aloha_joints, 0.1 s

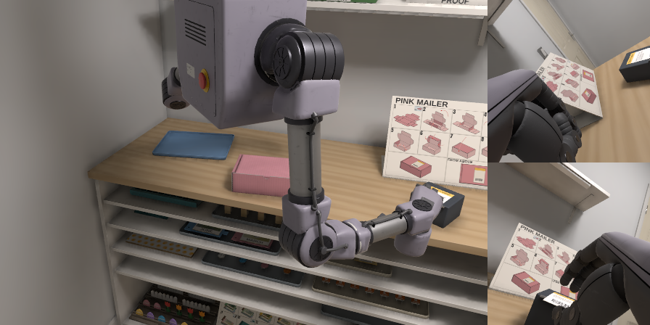R joints -5 8 95 102 -35 -80, 511 -121 963, 58 59 -56, 57 19 80, 26, tips 15 26 124, 22 67 125, 5 68 125, -13 68 121, -33 69 109. L joints -15 45 132 43 -49 2, 449 300 1096, 30 -16 -94, -83 44 -34, 0, tips 24 -43 82, 20 -43 122, 5 -44 74, -11 -40 66, -27 -38 59. Torso joints 680. Base. Camera -384 -845 1593, 39 81 -44, 90 -43 1
[-0.262, 0.790, 2.309, 0.756, -0.850, 0.040, 0.00, 0.024, -0.043, 0.082, 0.020, -0.043, 0.122, 0.005, -0.044, 0.074, -0.011, -0.040, 0.066, -0.027, -0.038, 0.059, -0.093, 0.141, 1.657, 1.781, -0.617, -1.400, 0.27, 0.015, 0.026, 0.124, 0.022, 0.067, 0.125, 0.005, 0.068, 0.125, -0.013, 0.068, 0.121, -0.033, 0.069, 0.109, 0.680, 0.000, 0.000, 0.000]

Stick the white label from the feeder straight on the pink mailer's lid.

[-0.260, 0.789, 2.308, 0.757, -0.852, 0.039, 0.00, 0.022, -0.043, 0.080, 0.021, -0.048, 0.125, 0.005, -0.044, 0.074, -0.012, -0.039, 0.066, -0.027, -0.038, 0.059, 0.005, 0.187, 1.425, 2.107, -0.771, -1.661, 0.28, 0.015, 0.026, 0.124, 0.022, 0.067, 0.125, 0.005, 0.068, 0.125, -0.013, 0.068, 0.121, -0.033, 0.069, 0.109, 0.680, 0.000, 0.000, 0.000]
